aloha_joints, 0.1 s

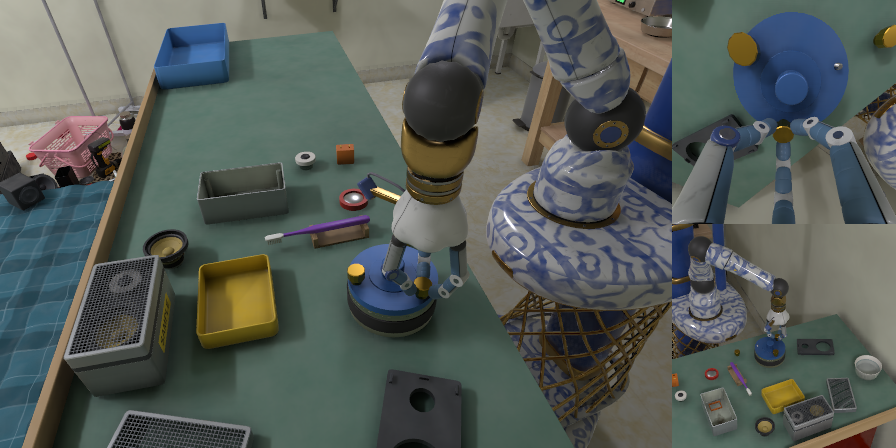R joints 34 31 68 107 -31 63 -134, 457 134 972, 0 1 -100, -100 0 0, 19, tips 0 -18 147, 14 9 146, -16 8 147. Torso joints 497. Base. Camera 684 469 1413, -24 -72 -65, -94 35 -4
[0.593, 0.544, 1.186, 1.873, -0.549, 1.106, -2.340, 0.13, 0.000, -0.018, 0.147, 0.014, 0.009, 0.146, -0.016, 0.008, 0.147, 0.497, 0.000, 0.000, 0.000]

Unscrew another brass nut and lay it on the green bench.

[0.591, 0.531, 1.179, 1.868, -0.533, 1.109, -2.304, 0.04, 0.000, -0.016, 0.146, 0.013, 0.007, 0.145, -0.014, 0.007, 0.146, 0.497, 0.000, 0.000, 0.000]
